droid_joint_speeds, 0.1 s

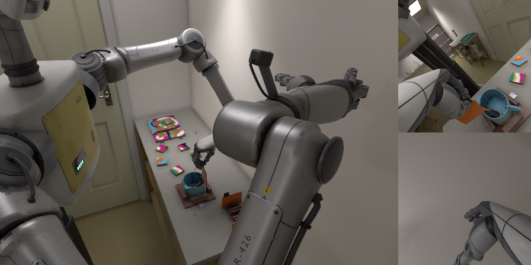R joints 50 49 -6 109 -115 52 -84, 647 -108 734, 24 97 -7, 97 -24 2, 104, tips 9 -10 133, 25 112 135, 7 113 135, -11 113 131. L joints 84 54 -126 87 -43 71 28, 453 268 215, -9 -5 -99, 98 15 -10, 0, tips 18 -45 132, 24 -59 133, 7 -58 132, -11 -67 131. Torso joints 922. Camera 420 -551 917, 2 83 -56, 100 -4 -2

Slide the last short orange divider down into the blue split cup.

[0.13, 0.02, 0.01, -0.07, 0.05, 0.07, 0.01, 0.00, 0.000, 0.000, 0.000, 0.000, 0.000, 0.000, 0.000, 0.000, 0.000, 0.000, 0.000, 0.000, 0.24, 0.01, -0.15, 0.28, -0.54, 0.25, -0.51, 1.00, 0.000, 0.000, 0.000, 0.000, 0.000, 0.000, 0.000, 0.000, 0.000, 0.000, 0.000, 0.000, -0.057]
